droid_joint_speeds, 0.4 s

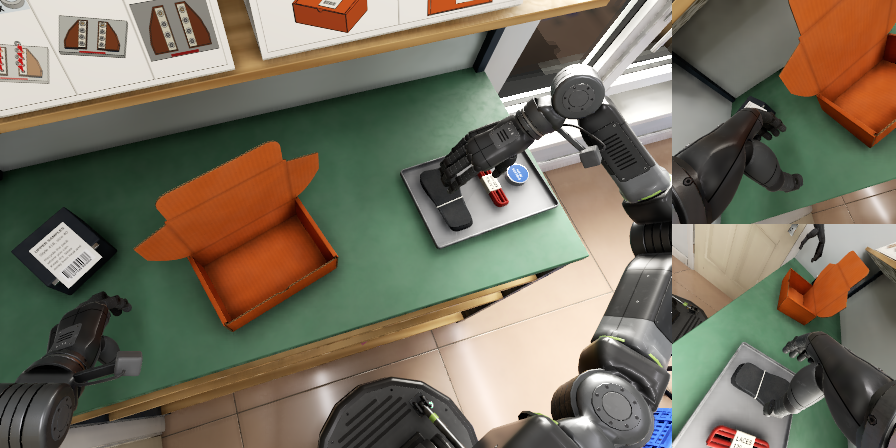R joints 87 78 -52 91 120 -93 -51, 439 -394 977, 1 2 -100, 32 95 2, 85, tips 15 -3 125, 21 97 126, 4 97 126, -13 97 121, -28 97 106. L joints 115 59 -85 97 90 -70 26, 567 258 991, -4 -10 -99, -96 28 0, 73, tips 15 -3 124, 21 -91 126, 4 -91 125, -12 -91 122, -28 -93 108. Torso joints 177. Base. Camera 308 65 1652, 29 -26 -92, -61 -79 3

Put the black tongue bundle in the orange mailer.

[-0.13, 0.06, -0.03, 0.05, 0.01, 0.14, -0.09, 0.11, 0.000, 0.000, 0.000, 0.000, 0.000, 0.000, 0.000, 0.000, 0.000, 0.000, 0.000, 0.000, 0.000, 0.000, 0.000, 0.00, 0.00, 0.00, 0.00, 0.00, 0.00, 0.00, 0.24, 0.000, 0.000, 0.000, 0.000, 0.000, 0.000, 0.000, 0.000, 0.000, 0.000, 0.000, 0.000, 0.000, 0.000, 0.000, 0.000, 0.000, 0.000, 0.000]
